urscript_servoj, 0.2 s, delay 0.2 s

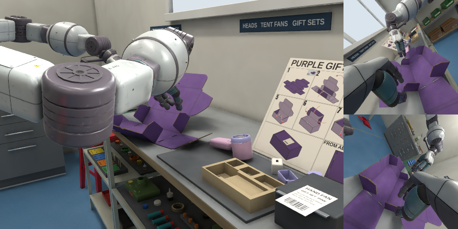R joints 93 50 -61 99 98 -62 -75, 773 -150 117, 44 12 -89, -27 96 0, 30, tips 21 33 153, 30 83 154, 6 83 154. L joints 125 56 -105 112 89 -27 -16, 729 111 128, 27 -13 -95, -36 91 -22, 29, tips 21 -33 153, 30 -83 154, 6 -83 154. Torso joints 392. Base. Camera 283 -1086 368, 44 86 -26, 88 -47 -6
servoj([1.6310, 0.8721, -1.0600, 1.7305, 1.7169, -1.0868, -1.3173]) # right
rq_move(190) # right
set_thumb([0.021, 0.033, 0.153]) # right
set_index([0.030, 0.083, 0.154]) # right
set_middle([0.006, 0.083, 0.154]) # right
servoj([2.1887, 0.9832, -1.8397, 1.9617, 1.5520, -0.4769, -0.2753]) # left
rq_move(192) # left
set_thumb([0.021, -0.033, 0.153]) # left
set_index([0.030, -0.083, 0.154]) # left
set_middle([0.006, -0.083, 0.154]) # left
set_torso([0.392])
set_base([0.000, 0.000, 0.0000])

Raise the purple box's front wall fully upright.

servoj([1.6243, 0.8722, -1.0618, 1.7289, 1.7165, -1.0826, -1.3214]) # right
set_index([0.030, 0.084, 0.154]) # right
set_middle([0.006, 0.084, 0.154]) # right
servoj([2.2313, 0.9104, -1.8788, 2.0090, 1.3055, -0.5580, -0.2464]) # left
set_thumb([0.022, -0.033, 0.153]) # left
set_torso([0.395])
set_base([0.000, 0.000, -0.0003])
